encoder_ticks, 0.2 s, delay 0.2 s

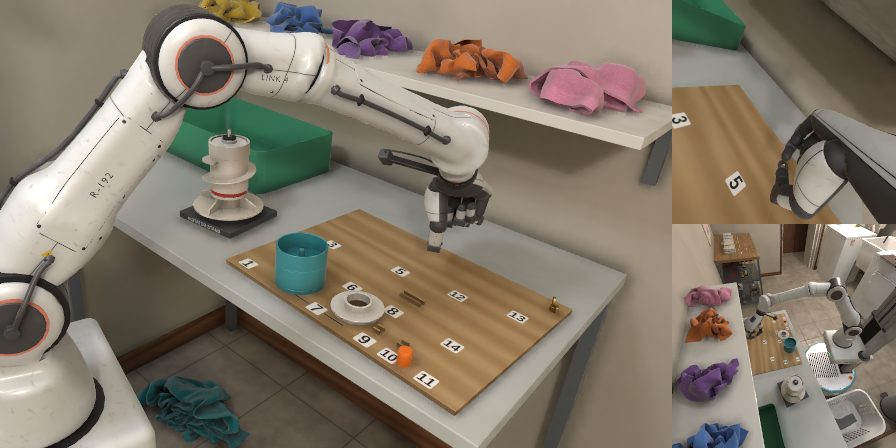R joints 10 32 81 26 52 -82, 771 -4 63, 4 2 -100, 81 58 4, 6, tips 24 46 155, 26 83 157, 9 64 92, -14 60 81, -31 59 74. Torso joints 373. Base. Camera 19 -666 572, 54 71 -44, 82 -57 8
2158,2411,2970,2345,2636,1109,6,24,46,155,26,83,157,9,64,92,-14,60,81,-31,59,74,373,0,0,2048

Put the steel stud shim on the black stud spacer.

2078,2286,3091,2320,2591,1215,0,25,51,153,26,78,155,9,64,92,-15,60,81,-30,59,74,373,0,0,2048
